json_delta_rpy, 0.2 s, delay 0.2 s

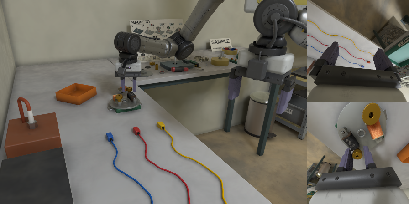R 368 -437 64, 0 0 -100, 72 -70 0, 31. L 444 66 190, 0 0 -100, 0 100 0, 94. Base. Camera 958 225 396, -68 -61 -41, -67 74 1

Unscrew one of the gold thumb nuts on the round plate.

{"right": {"grip": 0.00}}
